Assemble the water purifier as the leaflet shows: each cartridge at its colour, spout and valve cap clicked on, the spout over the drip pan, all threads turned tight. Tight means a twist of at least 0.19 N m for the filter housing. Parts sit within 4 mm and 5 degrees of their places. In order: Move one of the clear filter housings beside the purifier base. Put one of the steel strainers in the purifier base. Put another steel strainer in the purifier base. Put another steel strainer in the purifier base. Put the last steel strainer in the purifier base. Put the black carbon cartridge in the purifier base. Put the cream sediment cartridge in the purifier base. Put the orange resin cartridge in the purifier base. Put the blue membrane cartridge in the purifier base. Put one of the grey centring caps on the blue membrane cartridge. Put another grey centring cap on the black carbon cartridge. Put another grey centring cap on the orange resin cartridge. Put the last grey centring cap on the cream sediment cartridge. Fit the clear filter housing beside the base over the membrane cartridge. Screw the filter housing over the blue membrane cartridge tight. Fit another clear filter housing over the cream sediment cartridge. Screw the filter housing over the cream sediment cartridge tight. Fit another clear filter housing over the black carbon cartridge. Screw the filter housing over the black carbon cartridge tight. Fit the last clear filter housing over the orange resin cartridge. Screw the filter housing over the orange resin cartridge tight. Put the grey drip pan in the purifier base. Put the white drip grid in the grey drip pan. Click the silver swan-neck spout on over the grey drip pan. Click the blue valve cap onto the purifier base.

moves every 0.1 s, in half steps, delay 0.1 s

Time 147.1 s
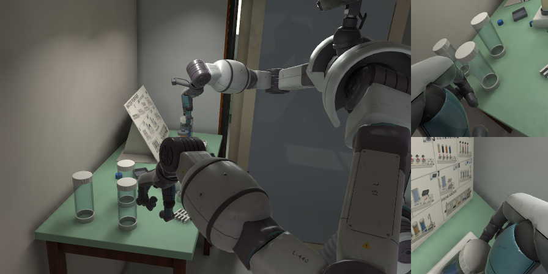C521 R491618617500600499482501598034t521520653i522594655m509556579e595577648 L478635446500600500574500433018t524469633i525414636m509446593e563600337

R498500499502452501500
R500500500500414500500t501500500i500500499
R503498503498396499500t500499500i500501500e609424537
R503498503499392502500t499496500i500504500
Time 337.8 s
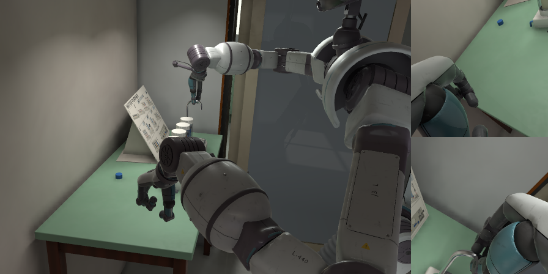C521 R498604644498600506513494599005t522546653i529571654m506572654e603553654 L478635446500600500574500433018t524469633i525414636m509446593e563601337

R495500503
R495500503
R495500503
Rt502513496i500490497m500495498
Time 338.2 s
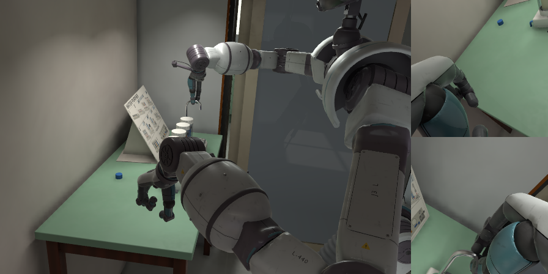C521 R497604645498600506513495599005t522546653i529571654m506572654e602553654 L478635446500600500574500433018t524469633i525414636m509446593e563601337

hold
R500498500
hold
hold
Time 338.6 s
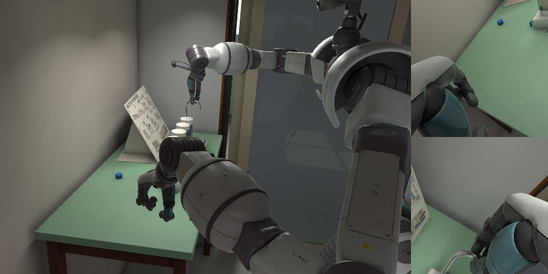C521 R497604645498600506513494599005t522546653i529571655m506571654e602553654 L478635446500600500574500433018t524469633i525414636m509446593e563601337

hold
R497498500
hold
R496498499
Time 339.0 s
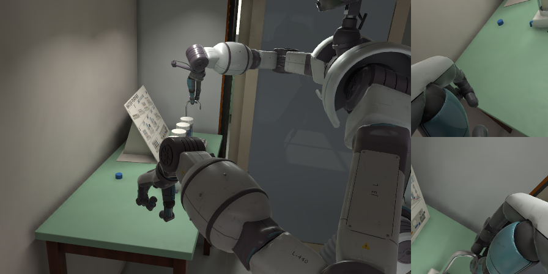C521 R496604645498600506513494599005t522546653i529571655m506571654e601553654 L478635446500600500574500433018t524469633i525414636m509446593e563601337

R497498500
R496498502
R497500500
hold
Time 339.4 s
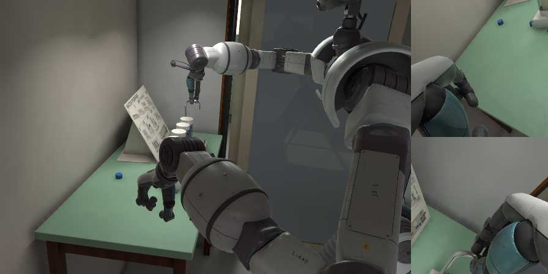C521 R496603646498600506513494599005t522546653i529571655m506571654e601553654 L478635446500600500574500433018t524469633i525414636m509446593e563601337

hold
hold
hold
R501502498
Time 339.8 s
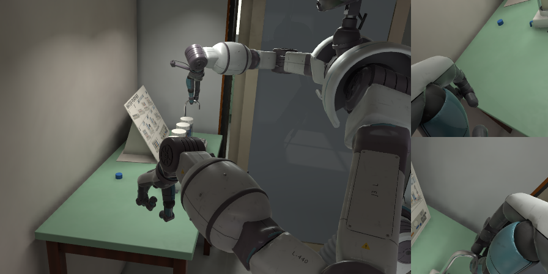C521 R495604645498600506513494599005t522546653i529571655m506571654e601553654 L478635446500600500574500433018t524469633i525414636m509446593e563601337

R503504497
R503504500
R502506501
R500508500
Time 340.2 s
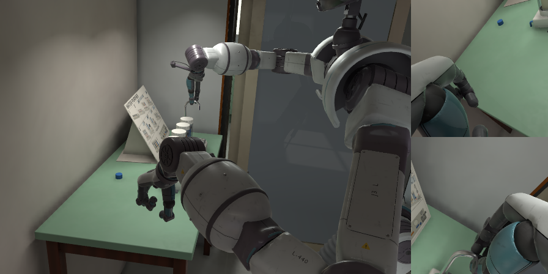C521 R496604645498600506513494599005t522546653i529571655m506571654e601553654 L478635446500600500574500433018t524469633i525414636m509446593e563601337

R501510498502498501500
R507508498502494504500
R511506496503492505500
R513504498503490505500
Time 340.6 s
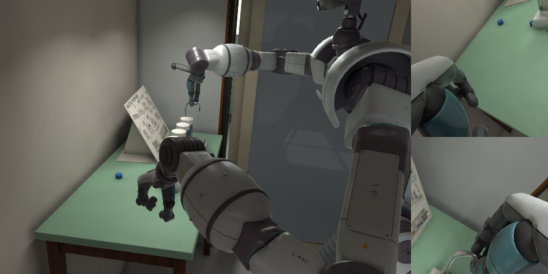C521 R496607645496600507511494599005t522546653i529571655m506571654e604554655 L478635446500600500574500433018t524469633i525414636m509446593e563601337

R511506496503490505500
R507508498
R504510498500498503500
R500510500
